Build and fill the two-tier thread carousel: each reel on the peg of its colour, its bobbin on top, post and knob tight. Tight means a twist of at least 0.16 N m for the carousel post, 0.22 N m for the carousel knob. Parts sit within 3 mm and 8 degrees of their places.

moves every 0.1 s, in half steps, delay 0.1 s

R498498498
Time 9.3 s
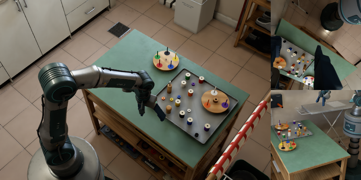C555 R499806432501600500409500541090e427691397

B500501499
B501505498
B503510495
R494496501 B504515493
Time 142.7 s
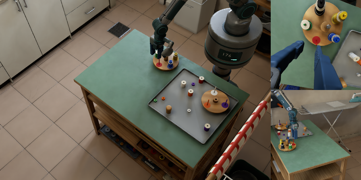C555 R526852563499600499575500434037e587717583

R498502439498462500500
R498500439498462500500
R498500439498462500500
R498500439496464501500
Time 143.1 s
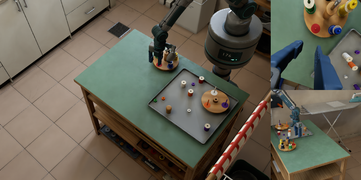C555 R525853549499600498591500458040e587720576

R497500437496464501500
R497502437498462500500
R498500439498462500500
R498500439498462500500
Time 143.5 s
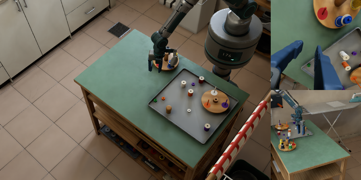C555 R524853536500600496599500485040e586724570

R498500439496462501500
R497502437496464501500
R498500439498464500500
R500500439498462500500
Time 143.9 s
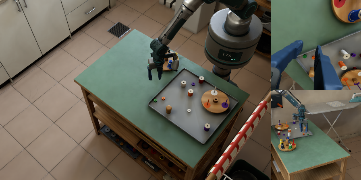C555 R523854522501600495599500513040e585729563

R500500439498462500500
R499502443498462500500
R498504447498462498500
R499506455498464498500
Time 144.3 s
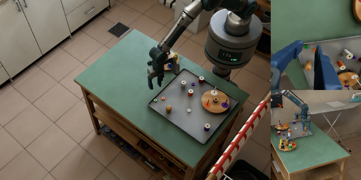C555 R522855509503600495591500541040e584735556

R500510459498464500500
R501518463498466500500
R500526469498470500500
R500524482498480500500
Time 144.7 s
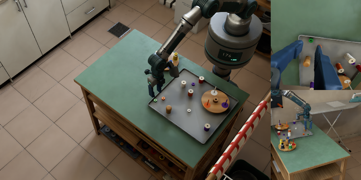C555 R522858499505600496577499564040e583742551

R503518493498490500500
R502510500498496500500
hold
R502498502
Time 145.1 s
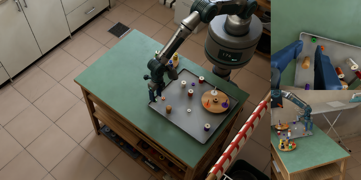C555 R521862497506600495570499572040e582747549

hold
hold
hold
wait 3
R502516502500500500496
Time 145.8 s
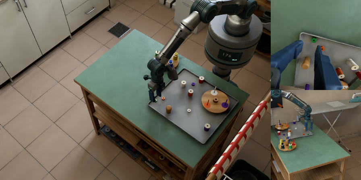C555 R521863497505600495570500572040e582747549

R502534502500500500490
R502548502
R502546502500500502488
R502536502
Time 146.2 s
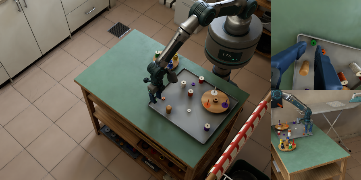C555 R521871497506600495570499572027e580751548

R502522502
R500512502
R500508502
hold
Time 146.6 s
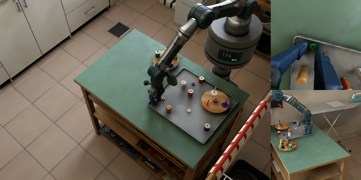C555 R521876497505600496570500572027e579755547

hold
R502500500500500500487
hold
hold
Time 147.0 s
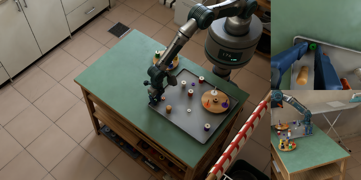C555 R521876497505600496570500571020e579756547

hold
hold
R502500502500500500493
R502500502500500500504
hold
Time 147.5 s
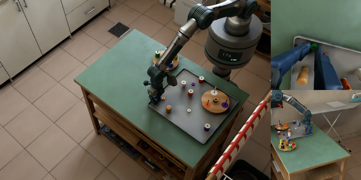C555 R521876497505600496570500571019e579756547

hold
hold
hold
hold
R502480502
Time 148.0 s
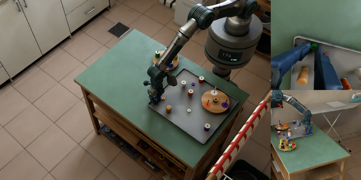C555 R521876497505600496570500571019e579756547

R503460504
R504442509498506500500
R506438519500514500500
R505444536500522498500
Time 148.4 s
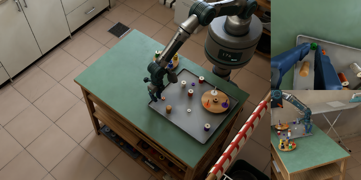C555 R521868498505600495572500569019e580751548

R505458556500530498500
R506470578500534500500
R508474592502534500500
R510476598502536500500
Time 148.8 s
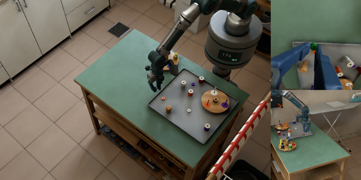C555 R522860511504600493586500551019e582739556

R510478600502536500500
R510480600502536500500
R510478600502536500500
R510478600500536500500
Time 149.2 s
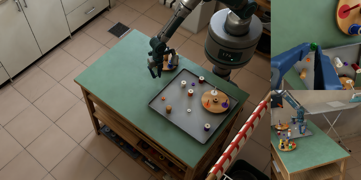C555 R524856532502600493596500527019e584728567

R510478600500534500500
R510478600502534500500
R510478600502536500500
R510478598502536500500
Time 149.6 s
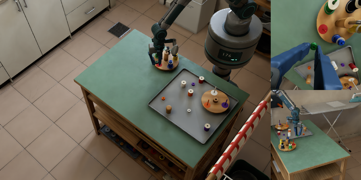C555 R525852553500600492600500500019e586719579

R510480598502536500500
R508486588502536500500
R507494576502534500500
R508508560502530500500
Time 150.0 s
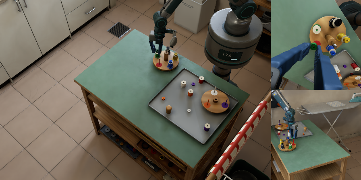C555 R527849573498600493596500473019e589713590

R505518544500524500500
R505522525500514500500
R502518512500506500500
R502510502
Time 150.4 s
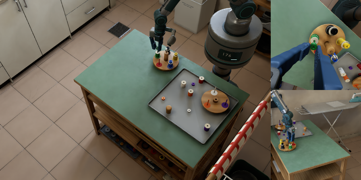C555 R527853581497600493591499459019e587714595

hold
R502498502
R502498502
hold
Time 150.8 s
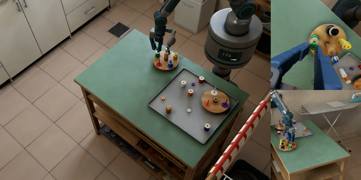C555 R527854581497600493591500459019e586715595

hold
R504502501
R504506501
R502510502
R502512502
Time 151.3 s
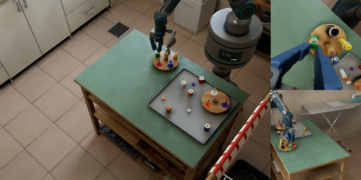C555 R527855581498600493591499459019e586715594

R502516502
R502516502
R502518502
R502514502
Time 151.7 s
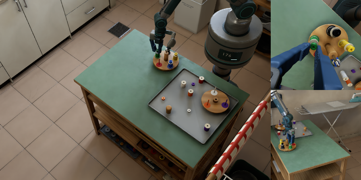C555 R527859581498600493591499459018e584717594

R502510502
R502506502
hold
hold
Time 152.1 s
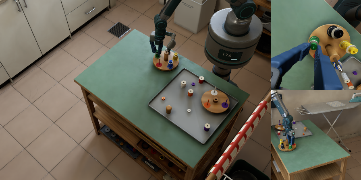C555 R527861581497600493591500459018e582719594

R502502502500500500510
R502502502500500500509
hold
hold
hold
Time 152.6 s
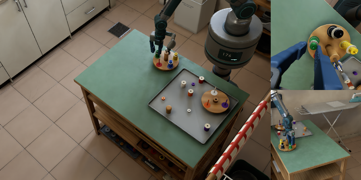C555 R527861581497600493591500459027e582719594

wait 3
R502500500
R504494499
R504478499
R504458501
